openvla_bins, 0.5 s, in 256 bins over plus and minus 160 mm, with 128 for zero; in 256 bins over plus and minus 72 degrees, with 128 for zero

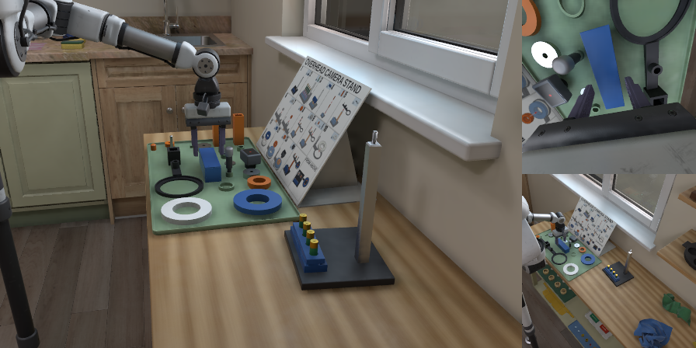R -136 -61 1261, -1 92 38, -98 7 -21, 56. Base. Camera 492, 1 -92 -39

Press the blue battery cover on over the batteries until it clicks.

128 142 134 128 127 128 130 128 128 128
